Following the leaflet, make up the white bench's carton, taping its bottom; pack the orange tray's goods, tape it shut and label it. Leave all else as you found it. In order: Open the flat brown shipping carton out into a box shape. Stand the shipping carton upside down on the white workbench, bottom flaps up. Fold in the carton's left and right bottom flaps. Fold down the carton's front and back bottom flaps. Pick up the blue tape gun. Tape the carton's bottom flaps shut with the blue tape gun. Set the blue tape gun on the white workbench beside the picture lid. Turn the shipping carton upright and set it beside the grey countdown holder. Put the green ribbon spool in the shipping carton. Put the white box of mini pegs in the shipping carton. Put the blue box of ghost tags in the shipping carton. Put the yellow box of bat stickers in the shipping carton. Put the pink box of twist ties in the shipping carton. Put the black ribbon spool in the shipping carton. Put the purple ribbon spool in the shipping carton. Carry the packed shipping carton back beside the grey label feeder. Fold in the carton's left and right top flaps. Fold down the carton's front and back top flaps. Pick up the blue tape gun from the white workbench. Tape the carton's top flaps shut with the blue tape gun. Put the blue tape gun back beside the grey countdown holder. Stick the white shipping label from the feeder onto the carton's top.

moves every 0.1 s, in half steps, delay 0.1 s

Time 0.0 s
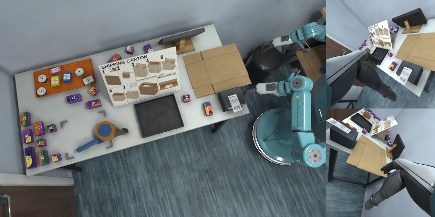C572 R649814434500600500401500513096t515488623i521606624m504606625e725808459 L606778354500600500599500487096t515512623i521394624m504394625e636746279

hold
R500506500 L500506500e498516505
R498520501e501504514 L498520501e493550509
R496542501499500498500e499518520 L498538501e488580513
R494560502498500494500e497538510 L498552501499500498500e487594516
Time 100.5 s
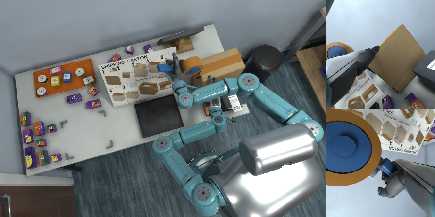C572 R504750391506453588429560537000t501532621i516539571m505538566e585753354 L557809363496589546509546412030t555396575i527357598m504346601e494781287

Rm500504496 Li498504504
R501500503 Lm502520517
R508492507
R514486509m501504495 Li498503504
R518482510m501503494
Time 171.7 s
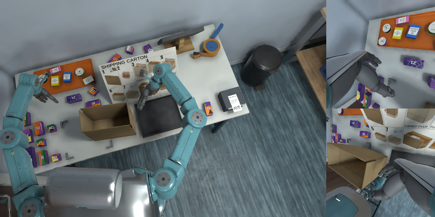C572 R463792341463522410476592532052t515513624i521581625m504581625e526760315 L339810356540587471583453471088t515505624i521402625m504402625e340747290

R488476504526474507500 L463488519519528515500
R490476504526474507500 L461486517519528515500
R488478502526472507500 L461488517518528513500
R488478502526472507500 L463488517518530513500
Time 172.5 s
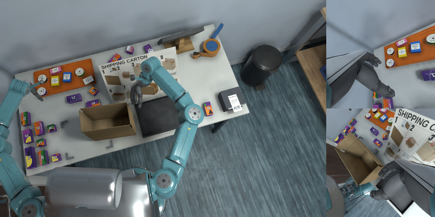C572 R460783343496555416450571549052t515513624i521581625m504581625e522753319 L321805363510599486567483428088t515505624i521402625m504402625e327742281

R484478503522470505500 L466484507518530511500
R486478501522470507500 L466484507518530511500
R490486500516478505500 L476488503514520507500
R496494500 L490496500
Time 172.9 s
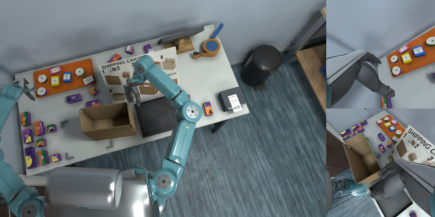C572 R457779344510568428436560547052t515513624i521581625m504581625e519750320 L313802365500600498551498414088t515505624i521402625m504402625e320742274

hold
hold
hold
B499502495
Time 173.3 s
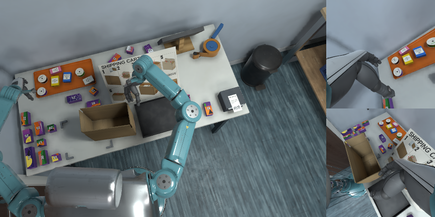C572 R457779344512569429435559547052t515513624i521581625m504581625e519749320 L313801365499600499550500413088t515505624i521402625m504402625e319742272

B498507483
B497513467
B496518453
B496522442
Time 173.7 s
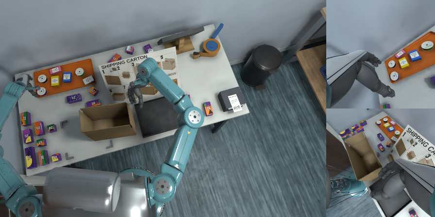C572 R462779340506569428438560552052t515513624i521581625m504581625e521749315 L320802372499600499544500410088t515505624i521402625m504402625e319742277

B495525435
B495527431
B495527431
B495525435
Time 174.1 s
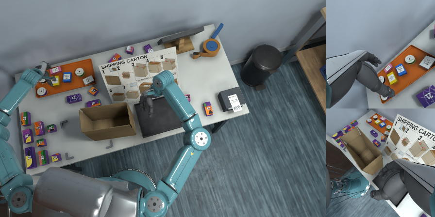C572 R474779329491569428450559563052t515513624i521581625m504581625e527749293 L342801389499600499524500403088t515505624i521402625m504402625e321742295

B495522443
B496518454
B497512468
B499506483
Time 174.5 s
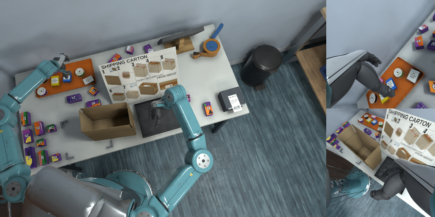C572 R482779318480569431461559570052t515513624i521581625m504581625e529749272 L361801399499600500508500400088t515505624i521402625m504402625e327742311

hold
hold
hold
hold
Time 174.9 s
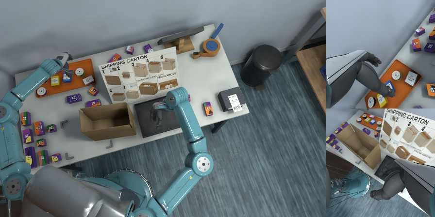C572 R483779318479569431462560571052t515513624i521581625m504581625e529749269 L364802400499600500507500400088t515505624i521402625m504402625e328742314

hold
hold
R500504500 L500504500e498512501
R500516500e496530505 L500516500e496538500
R501530502e495556507 L500534500e494564501
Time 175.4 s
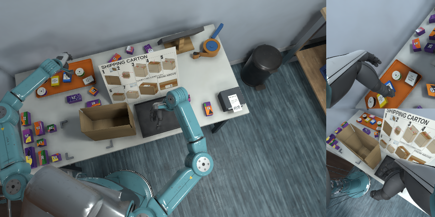C572 R483779317479569431462560571052t515513624i521581625m504581625e529750269 L364802400499600500507500400088t515505624i521402625m504402625e328743314

R499544503e496568509 L499546503e495578503
R501552502498500501500e498570508 L499554503498500501500e495582503
R500550500e500564509 L501550502e495574503
R500544500e502560508 L502544499e493568504
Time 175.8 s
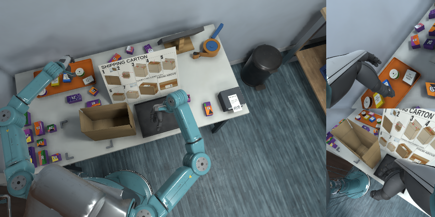C572 R483788318478569431462560571052t515513624i521581625m504581625e528763271 L364811401499600499507499400088t515505624i521402625m504402625e327758314

R500542500e502558508 L500542500e493566504
R500542500e502558508 L500542500e495564503
R500542500e502556508 L500542500e495564503
R500540500e502554508 L500540500e495564503
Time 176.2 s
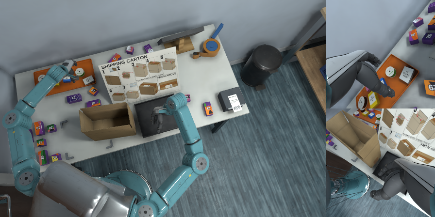C572 R483798318478569430462560571052t515513624i521581625m504581625e529776272 L364821401499600499507499400088t515505624i521402625m504402625e326773315

R500538500e503554510 L500538500e495562503
R500536500e503554510 L500536500e495564503
R499532498e504554512 L500530500e497566504
R499518498e501542511 L500518500502500499500e501558502
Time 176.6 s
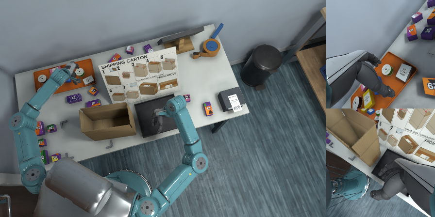C572 R483806318478569431462560571052t515513624i521581625m504581625e529788274 L364829400499600499507499400088t515505624i521402625m504402625e325786316

R499504498502500499500e498520505 L499504498e502534499
Le504510498
hold
hold
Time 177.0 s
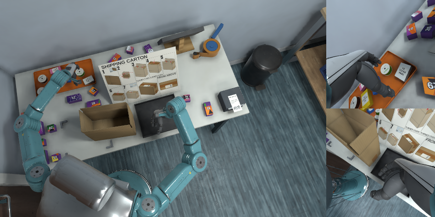C572 R483808317479569431462559571052t515513624i521581625m504581625e529793275 L363831400499600500507500400088t515505624i521402625m504402625e325794316

hold
E505499
L500500500 E525493
E557484
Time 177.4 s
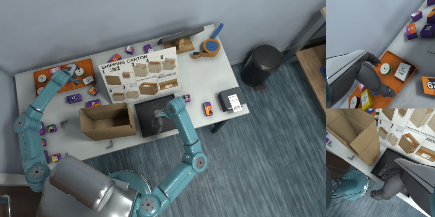C572 R483808317479569431462559571052t515513624i521581625m504581625e529793275 L364831400499600500507500400088t515505624i521402625m504402625e325794316

E590474
L500500500 E612467
E620465
E609468
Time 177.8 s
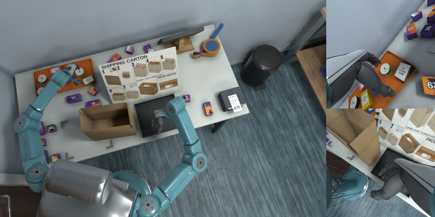C572 R483808317479569431462559571052t515513624i521581625m504581625e529793275 L364831400499600500507500400088t515505624i521402625m504402625e325794316

E583476
E549486
hold
hold
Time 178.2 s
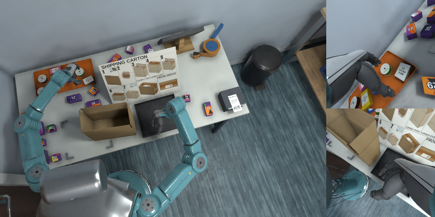C572 R483808317479569431462559571052t515513624i521581625m504581625e529793275 L364831400499600500507500400088t515505624i521402625m504402625e325794316

hold
hold
hold
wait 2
Le491480504
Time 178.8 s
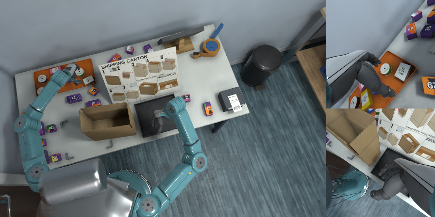C572 R483808317479569431462559571052t515513624i521581625m504581625e529793275 L364831400499600500507500400088t515505624i521402625m504402625e325794316

Le486464505
Le486458505
Le489458503
Le491458504
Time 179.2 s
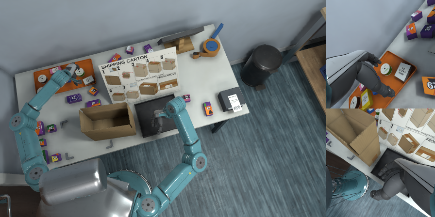C572 R483808317479569431462559571052t515513624i521581625m504581625e529793275 L364831400499600500507500400088t515505624i521402625m504402625e323788317

Le493458504
Le496460505
Le499460504
Le501460504
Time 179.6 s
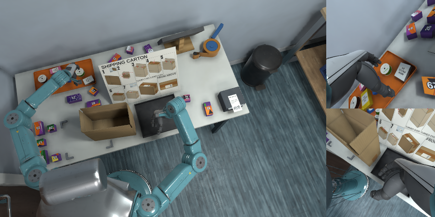C572 R483808317479569431462559571052t515513624i521581625m504581625e529793275 L364831400499600500507500400088t515505624i521402625m504402625e321780317

Le501460502
Le503464503
Le507460504
Le508460502
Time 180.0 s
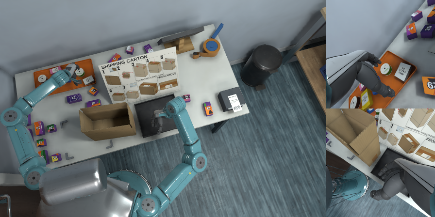C572 R483808317479569431462559571052t515513624i521581625m504581625e529793275 L364831400499600500507500400088t515505624i521402625m504402625e321771318

hold
hold
hold
L487508534502512499500t500494500i500506500m500505500
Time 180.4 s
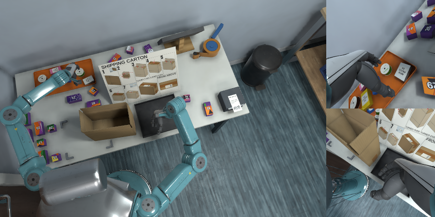C572 R483808317479569431462559571052t515513624i521581625m504581625e529793275 L364831400499600500507500400088t515505624i521402625m504402625e323766318

L478518566502522499500
L485540570500524500500m500505500
L497554557498520501500t500495501i500504501m500502500
L501540534500512500500t500499500i500501500
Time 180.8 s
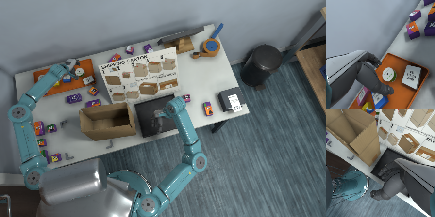C572 R483808318479569431462559571052t515513624i521581625m504581625e529793275 L361837412500600500493500400077t515499624i521408625m504407625e329771322

hold
L499502502i500499500
L500500500500500500500
Li500499500
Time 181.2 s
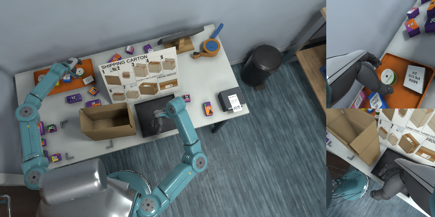C572 R483808317479569431462559571052t515513624i521581625m504581625e529793275 L361840415500600500489500401076t515498624i521408625m504407625e334776324

hold
L500504500t500497500i500502500m500503500
L502522501t500495500i500505500m500505500
L502540501t500495500m500505500e512514503
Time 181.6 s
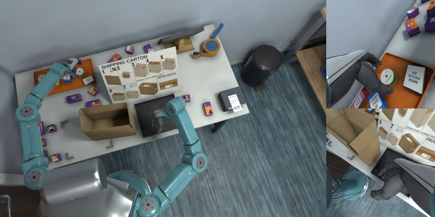C572 R483808317479569431462559571052t515513624i521581625m504581625e529793275 L361841415500600500489500401074t515497624i521409625m504408625e334776324

L501540498t500495500i500505500m500505500
L498530499t500495500i500505500m500505500
L500518500t500495500i500505500m500505500
Lt500495500i500505500m500505500
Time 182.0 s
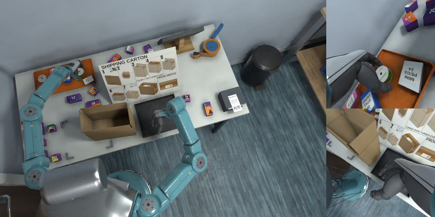C572 R483808317479569431462559571052t515513624i521581625m504581625e529793275 L361848415500600500489500401061t515491624i521415625m504415625e336779325

Lt500495500i500505500m500505500
Lt500496500i500505500m500505500
Lt500496500i500505500m500505500
Lt500496500i500505500m500505500
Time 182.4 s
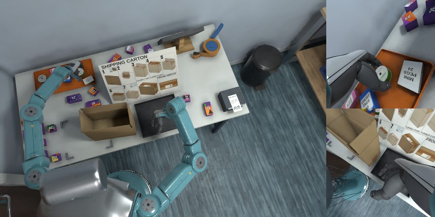C572 R483808317479569431462559571052t515513624i521581625m504581625e529793275 L361849415500600500489500401050t515486624i521421625m504421626e337780325

Lt500496500i500505500m500505500
Lt500499500i500501500m500501500
Lt500494499i500503499m500501499
L498494499t500489499i500505499m500502499
L500486500t500487499i500507499m500504499
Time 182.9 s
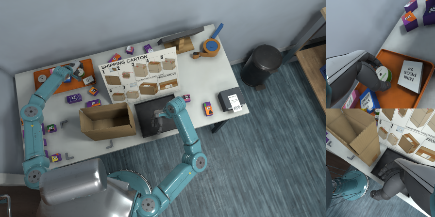C572 R483808317479569431462559571052t515513624i521581625m504581625e529793275 L361849415500600500489500401047t515485624i521424625m504423625e337780325

L500468500i500508499m500505499
L500452500499502502500t501488498m500506499
L502444494500514506500
L506444487502528509500
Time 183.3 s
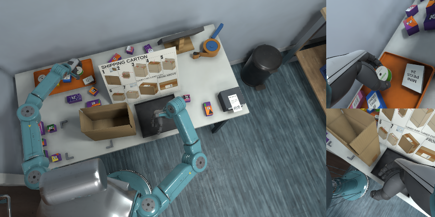C572 R483808317479569431462559571052t515513624i521581625m504581625e529793275 L361841415499600500487500401045t515484624i521424625m504423625e335777324

L510444478501536511500
L517442469501536513500
L523440461498536514500e473460484
L527438454498536514500e474456482
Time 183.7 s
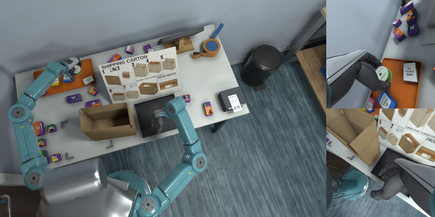C572 R483808317479569431462559571052t515513624i521581625m504581625e529793275 L363829409490599502463498407045t515484624i521424625m504423625e329770322

L532438444498536514500
L533438439497534512500
L539438434497534512500
L542436431496536514500
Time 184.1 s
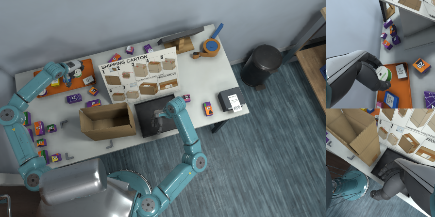C572 R483808317479569431462559571052t515513624i521581625m504581625e529793275 L370815398481598505441493420045t515484624i521424625m504423625e323762318

L543438427496536514500
L546440423494534513500
L548442422494534513500
L549444420494536515500e508464494
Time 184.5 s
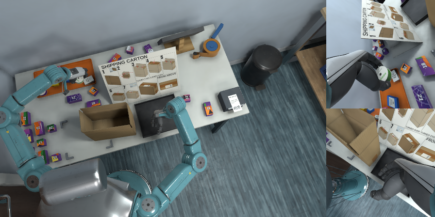C572 R483808317479569431462559571052t515513624i521581625m504581625e529793275 L379802382473596509423484438045t515484624i521424625m504423625e320756315

L549446420494536515500e510464494
L549448420494534513500e517464498
L548452422494534513500e519466499
L546456423494534513500
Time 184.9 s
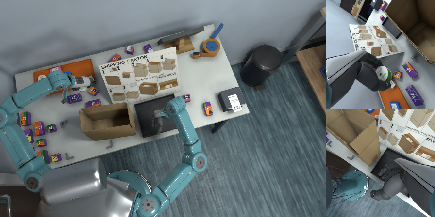C572 R483808317479569431462559571052t515513624i521581625m504581625e529793275 L389791365466593514412474461045t515484624i521424625m504423625e322749314

L545460425492534512500
L544464429492536512500
L541470433492536512500
L541474434492534512500
